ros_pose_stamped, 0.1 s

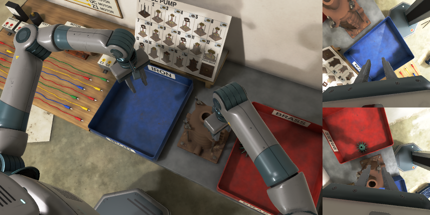R 585 -235 1085, 0 0 -100, -94 34 0, 42. L 580 126 1088, 0 -1 -100, -94 35 -1, 42. Base. Camera 272 -333 1980, 28 33 -90, 57 -81 -12
right_pose: {position: {x: 0.5846, y: -0.2346, z: 1.0855}, orientation: {x: 0.574, y: -0.819, z: -0.001, w: 0.002}}
right_gripper: {position: 0.0423}
left_pose: {position: {x: 0.5801, y: 0.1255, z: 1.0876}, orientation: {x: -0.570, y: 0.822, z: -0.004, w: 0.000}}
left_gripper: {position: 0.0422}
base: {forward: 0.0000, left: 0.0000, turn_left: 0.000}

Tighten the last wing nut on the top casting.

right_pose: {position: {x: 0.6134, y: -0.3008, z: 1.1026}, orientation: {x: 0.574, y: -0.819, z: -0.001, w: 0.002}}
left_pose: {position: {x: 0.5802, y: 0.1253, z: 1.0878}, orientation: {x: -0.569, y: 0.822, z: -0.003, w: 0.000}}
